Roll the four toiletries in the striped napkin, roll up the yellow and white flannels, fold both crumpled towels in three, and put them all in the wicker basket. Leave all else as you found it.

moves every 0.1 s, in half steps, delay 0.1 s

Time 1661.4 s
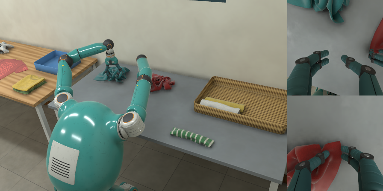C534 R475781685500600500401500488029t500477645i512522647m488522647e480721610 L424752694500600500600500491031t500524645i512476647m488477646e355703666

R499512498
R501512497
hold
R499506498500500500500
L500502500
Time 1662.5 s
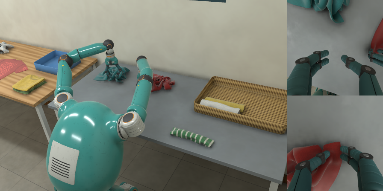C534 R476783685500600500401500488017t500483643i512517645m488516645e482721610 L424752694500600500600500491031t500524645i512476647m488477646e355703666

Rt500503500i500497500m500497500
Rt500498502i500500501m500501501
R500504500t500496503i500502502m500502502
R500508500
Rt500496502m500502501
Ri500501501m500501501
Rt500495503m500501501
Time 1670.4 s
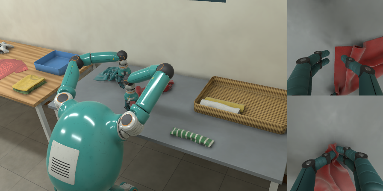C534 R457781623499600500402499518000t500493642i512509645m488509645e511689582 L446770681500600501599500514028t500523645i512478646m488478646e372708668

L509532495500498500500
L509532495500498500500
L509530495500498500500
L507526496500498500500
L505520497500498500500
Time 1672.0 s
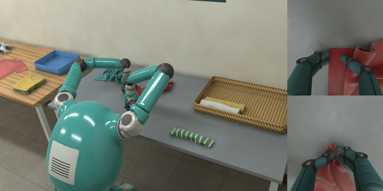C534 R457781623499600500402499518000t500493642i512509645m488509645e511689582 L449783680500600500599500517028t500523645i512478646m488478646e375714669

L500504500t500495498i500504499m500504499
Lt500489497i500509498m500508498
L500506500t500484495i500512497m500512497
Lt500488496
L498504501t500495499i500505499m500505499
L498504501t500501502i500501501m500501501
L501504502t500503502i500499501m500499501
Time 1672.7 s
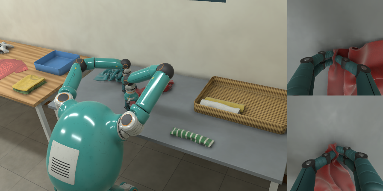C534 R457781623499600500402499518000t500493642i512509645m488509645e511689582 L449784680500600500599500517004t500509642i512489645m488488644e375714669

L501506502t500503502i500498501m500498501
Lt500504502m500498501
Lt500505503i500498501
Lm500498501
L498508501t500506503i500498501
Lt500507503i500497501m500498501
L500508500t500508503i500496501m500496501
Lt500510503i500495501m500495501
L500506500t500510503i500495501
Lt500510503i500495501m500495501
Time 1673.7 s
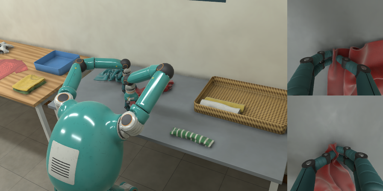C534 R457781623499600500402499518000t500493642i512509645m488509645e511689582 L449783680501600500599499517011t500513643i512485646m488484646e375714669

Lt500506503i500498501m500498501
Lt500499501i500502500m500502500
Lt500493498i500507498m500507498
Lt500488495i500511496m500511496
Lt500487495i500512496m500512496
Lt500489496i500510497m500509497
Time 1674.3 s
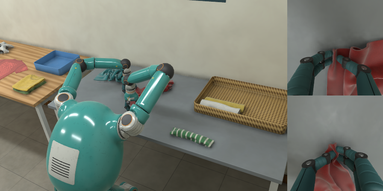C534 R457781623499600500402499518000t500493642i512509645m488509645e511689582 L449784680501600500599499517003t500509642i512489644m488489644e375714669

Lt500492497i500508498m500507498
L498506501t500493498i500506498
Lt500495498i500505498m500504499
L498508501t500497500i500503499m500502500
Lm500503499
Lt500492497i500507498m500507498
L498508501t500489495i500510496m500510496
Lt500483491i500515493m500515494
L498506501t500482491i500516493m500515494
hold
L498508501
Lt500482490m500515493
Li500516493
hold
L498506501
hold
L498508501
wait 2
R503496501499496498500 L498500501501498502500
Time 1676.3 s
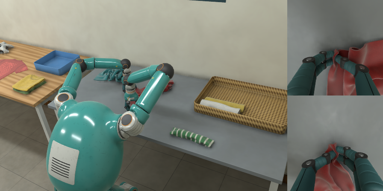C534 R457781623499600500402499518000t500493642i512509645m488509645e511689582 L449784680501600500599499517001t500508643i512491645m488490645e376714669

R504492503499494498500 L497494499
R506486503500492500500 L497482499501498502500
R508480502500488500500 L499472498500496500500
R511478503500488500500 L499466498500494500500
R515476506502486499500 L498466496500492500500
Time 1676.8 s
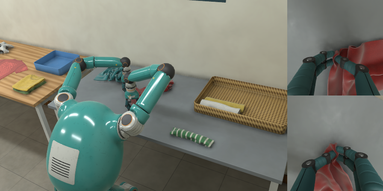C534 R459777624500600499400500509000t500493642i512509645m488509645e512689580 L449778679500600500598500520000t500508643i512491645m488491644e375712668

R522472506504478495500 L498466496504488498500
R527466508506470494500 L496464497505482497500m500514494
R533462510506466494500 L495460496506480494500
R535462510505466493500 L495458496506480494500t500482490
R538462511505466493500e524508478 L495458496506478494500
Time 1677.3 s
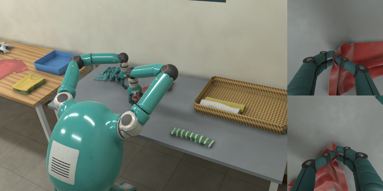C534 R466768626504600504402505483000t500493642i512509645m488508645e517688574 L448768679503600505594495535000t500508643i512492645m488492644e372706667

R538460511506466494500 L495458496506478494500
R538460511506466494500 L495458496506478494500
R533460511507466492500i500485493 L496456497506480494500
R531452515509472491500 L498450501508482493500
R530444518509476488500m500485493 L499442503510484490500e483468486
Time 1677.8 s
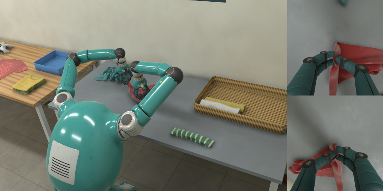C534 R476756630508599512412513455000t500493642i512509645m488508645e522688567 L447756678507599513585487552000t500508643i512492645m488492644e368700665

R529438521509480488500e505498488 L502436504512484489500
R528434521511484487500e504500491 L503434505509486488500
R529434523511484487500e504502495 L504434507509486488500
R526434522510484485500e503500496 L504434507512486489500
R526434522510484485500e499492494 L504432507512486489500
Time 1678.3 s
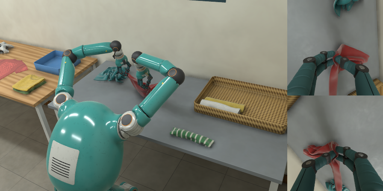C534 R484738636516596523423527443000t500493642i512508645m488508645e523688565 L448738680515596524575473560000t500508643i512492645m488492644e365692661

R526434522511484487500e494486489 L503432505511486487500
R526432522511484487500e493484488 L503432505511486487500t500481490
R528434521511484487500 L504434507512486489500
R528432521511484487500e499496498 L506434506512488489500i500515493
R526434522511484487500e501502502 L506434506512488489500m500514494e503490494
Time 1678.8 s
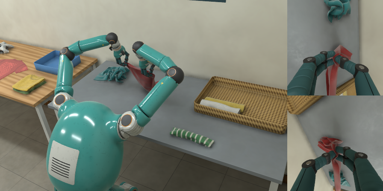C534 R491720643523591536436541435000t500493643i512508645m488507645e522685563 L449720682522590537563458565000t500508643i512492645m488492644e364686657

R525436525511484487500 L505434509511488487500e506492494
R523434526513486486500 L503436510511488487500
R521430525513490486500 L505430509514490488500
R518432524513494486500 L507430510514492488500e509488491
R516432525513496486500 L509432513514494488500e512494496
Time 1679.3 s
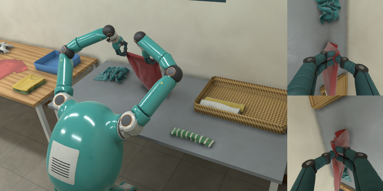C534 R497702650528583548449555434000t500493643i512508645m488507645e519682564 L451701685528583549551444565000t500508643i512492645m488492644e366682655

R517432527516496487500 L508434514514496488500
R515432528516496487500e484492513 L505434513514496488500t500480489
R516432525514496488500t500519490e484494516 L507432512513496486500
R516434525513494486500 L508430511513494486500e516490491
R517432527515494485500m500485493 L509432513514494488500m500515493e519494492
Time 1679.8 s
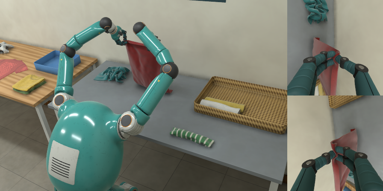C534 R502683657535573559459568439000t500493643i512508645m488507645e514679566 L453683689535572559541431560000t500508643i512492645m488492644e369679652

R517432527516496487500i500485493e480494518 L508434514514494488500
R516434525514496488500t500519489e480498522 L507434512514496488500
R511446521510496490500e483494514 L506444511512496489500e513492491
R509460516510498493500 L504462507510498493500e516502500
R505480509 L503482505504498495500i500515493
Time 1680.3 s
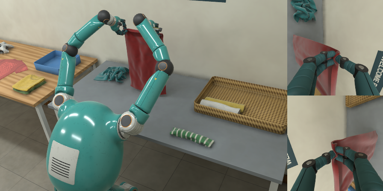C534 R506668664539563567468578446000t500493643i512508645m488507645e509677570 L455667692539562568532422553000t500508644i512492645m488492644e373677650

hold
L500498500
R502500499
hold
hold
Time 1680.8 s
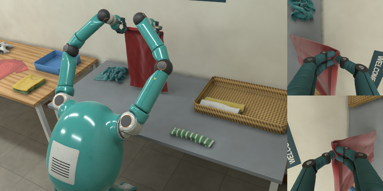C534 R506667664540562568469579447000t500493643i512508645m488507645e509677570 L455666692539561568531421553000t500508644i512492645m488492644e374677650

R500500500
hold
hold
hold
hold
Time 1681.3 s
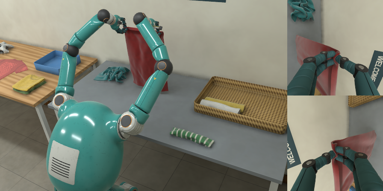C534 R506667664540562568469579447000t500493643i512508645m488507645e509677570 L455666692539561568531421553000t500508644i512492645m488492644e374677650

hold
hold
hold
hold
hold
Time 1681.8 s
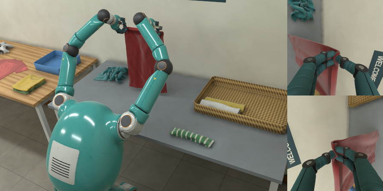C534 R506667664540562568469579447000t500493643i512508645m488507645e509677570 L455666692539562568531421553000t500508644i512492645m488492644e374677650

hold
hold
hold
hold
hold
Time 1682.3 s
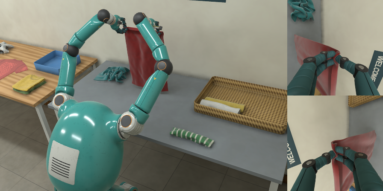C534 R506667664540562568469579447000t500493643i512508645m488507645e509677570 L455666692539562568531421553000t500508644i512492645m488492644e374677650

hold
hold
hold
hold
hold
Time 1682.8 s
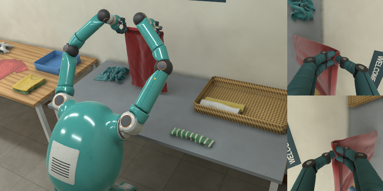C534 R506667664540562568469579447000t500493643i512508645m488507645e509677570 L455666692539562568531421553000t500508644i512492645m488492644e374677650

hold
hold
hold
hold
hold
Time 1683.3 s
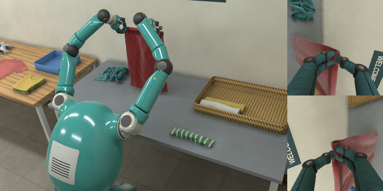C534 R506667664540562568469579447000t500493643i512508645m488507645e509677570 L455666692539562568531421553000t500508644i512492645m488492644e374677650

hold
hold
hold
hold
hold
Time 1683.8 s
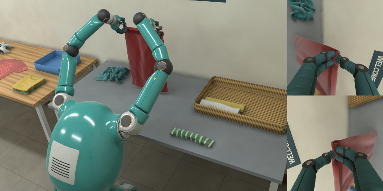C534 R506667664540562568469579447000t500493643i512508645m488507645e509677570 L455666692539562568531421553000t500508644i512492645m488492644e374677650

hold
R502500504 L502500504
R507500508501498497500 L503500510502500499500
R512502514503498496500 L507502517504500498500
R514502517505500497500 L508502523504500498500
R514500517505502497500e503512514 L508502523504500498500
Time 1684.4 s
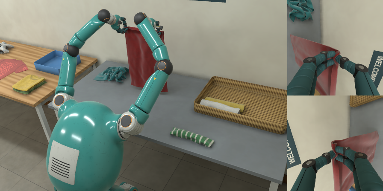C534 R508667666540560569470580447000t500493643i512508645m488507645e509678571 L457667694540560569531420552000t500508644i512492645m488492644e375678650

R514500517505500497500e504514516 L508500523505500497500
R515502519 L508500523505500497500
R516500516504500498500 L508502523504500498500
R514500513504500498500 L505500518504500498500
R511500508504500498500 L503500514
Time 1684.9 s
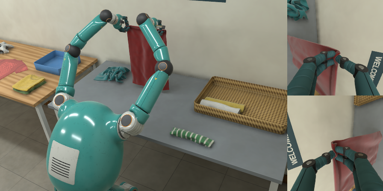C534 R511667671541557571472582450000t500493643i512508644m488507645e509680574 L459667700541557571530418549000t500508644i512492645m488492644e376679651

R506500503
R504498500502502499500
hold
hold
hold
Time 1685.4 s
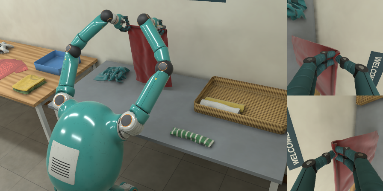C534 R512667672542556572472583451000t500493643i512508644m488507645e510680574 L460667701542556571529417548000t500508644i512492645m488492644e376679651

hold
hold
hold
hold
hold
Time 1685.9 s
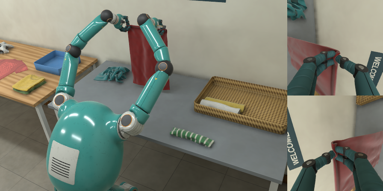C534 R512667672542556572472583452000t500493643i512508644m488507645e510680574 L460667701542556571529417548000t500508644i512492645m488492644e376679651

hold
hold
hold
hold
hold
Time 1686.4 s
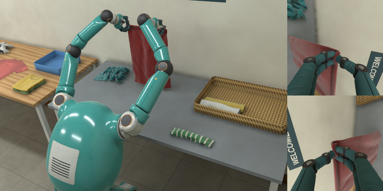C534 R512667672542556572472583452000t500493643i512508644m488507645e510680574 L460667702542556571529417548000t500508644i512492645m488492644e376679651

hold
hold
hold
hold
hold
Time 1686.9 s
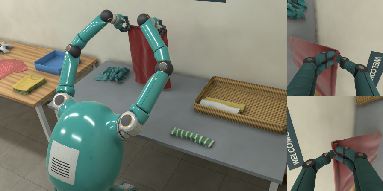C534 R512667672542556572472583452000t500493643i512508644m488507645e510680574 L460667702542556571529417548000t500508644i512492645m488492644e376679651

hold
hold
hold
hold
hold
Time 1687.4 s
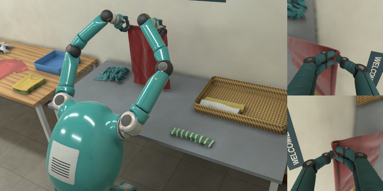C534 R512667672542556572472583452000t500493643i512508644m488507645e510680574 L460667702542556571529417548000t500508644i512492645m488492644e376679651

hold
hold
hold
R503506496498500501500 L496506500
R501514493496500502500 L494514497496498500500
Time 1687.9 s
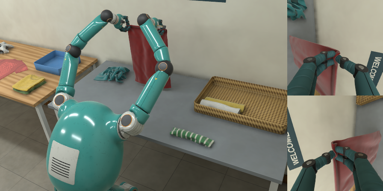C534 R512667672542556572472583451000t500493643i512508644m488507645e510681574 L460667701542556571529417548000t500508644i512492645m488492644e376679651

R501524488495502503500 L490522494494498501500
R499528485493502504500 L489528492492498502500
R495532482491502505500 L487532489491498505500
R495534478489500506500 L484534484491498505500
R492536473490500507500 L481534478491498505500
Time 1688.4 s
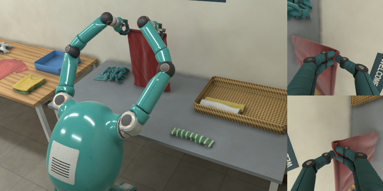C534 R510675669540561568470579447000t500493643i512508644m488507645e513683573 L458674699540561568531421553000t500508644i512492645m488492644e373681654

R487534468489502506500 L479534475489498506500
R486536466488502507500 L478536471488500507500
R486534466488500507500 L478536471488500507500
R486536466489500506500 L479534470489498506500
R489534467489502506500 L480534472489498506500
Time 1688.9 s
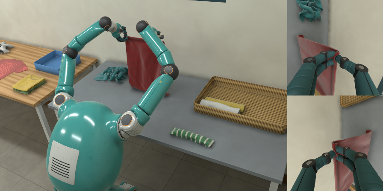C534 R506684661536569562466572440000t500493643i512508645m488508645e518685570 L454684691537569562535428560000t500508644i512492645m488492644e368683656

R486536466488502507500 L478534471488500507500
R485534467488502507500e512502484 L478534471488500507500
R486534466489500506500 L478536471489498506500
R486534466489500506500 L479536470489498506500
R486536466488502507500 L479534470489498508500
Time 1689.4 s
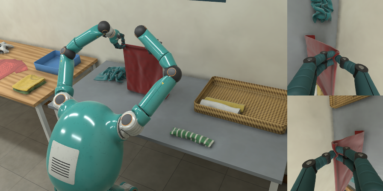C534 R501693653532576556462564434000t500493643i512508645m488508645e521687567 L449693683533576556538435566000t500508644i512492645m488492645e364686657

R486536466488502507500 L480534472488500507500
R485536467488500507500 L480536472489500506500
R485536467488500507500 L478536471489498506500
R485534467489500506500 L479534470488498507500
R485534467489500506500 L479534470488500507500i500516492
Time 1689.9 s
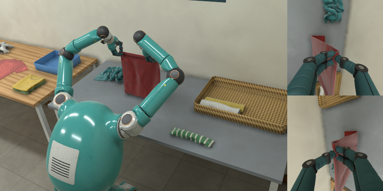C534 R496703645528583548458555428000t500493643i512508645m488508645e524689565 L444702674529583548541444572000t500508644i512492645m488492645e361688659

R486536466488500507500 L479536470490500507500e485504501
R485536467488502507500 L479536470490500507500
R485534467488502507500 L479534470488498507500
R486534469486500508500 L480534472484498509500
R486536469484500509500 L480534472485500510500
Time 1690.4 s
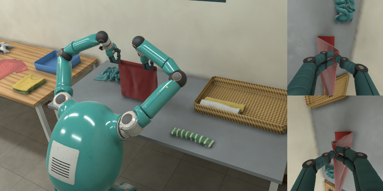C534 R492712636523589540455546423000t500493643i512508645m488508645e526692564 L439711666524589540544454577000t500507643i512492645m488492645e359690660

R485536467483500507500m500484492e506504494 L480536472485500510500
R485536467483500507500 L479536470484500509500
R485534467484500509500 L481536469484500509500
R486536469484500509500 L481536469484500509500
R487536468484502509500 L482536471485500510500
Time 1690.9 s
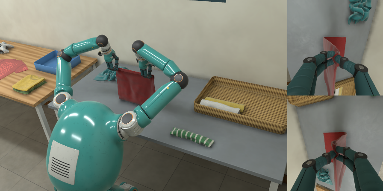C534 R487721628516595527452531418000t500493643i512508645m488508645e528694563 L435721658517595527548468582000t500507643i512492645m488492645e357692661

R485536467484500509500 L480534472487500509500
R485536467484500509500 L479536470486498508500
R485534467484500509500 L479536470484498509500
R485536467484500509500 L482536471484500509500
R484536470486500508500 L482536471485500510500
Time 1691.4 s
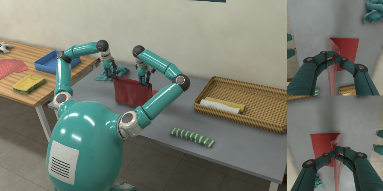C534 R482731620508599514450516415000t500493643i512508645m488508645e530698563 L430730650509599514549483586000t500507643i512492645m488492645e356696663

R484536470484500509500e506508494 L479534470485500510500
R485536467484500509500 L479534470484500509500e492508502
R485534467484500509500 L481536469484500509500
R485536467484500509500 L482536471485500510500
R485538467484500509500 L482538471485500510500
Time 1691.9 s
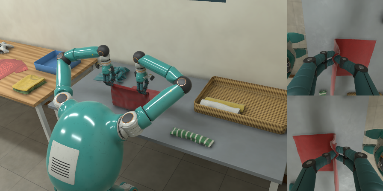C534 R477740612500600501450501414000t500494643i512508645m488508645e532701562 L425740642501600501550498587000t500507643i512492645m488492645e355699664

R486536469484500509500 L481536469486500508500
R484534470486500508500 L480534472486500508500
R486528474488500507500 L483528477488500507500
R491522480488500504500 L489522483491500505500
R496512488 L493512490496500505500
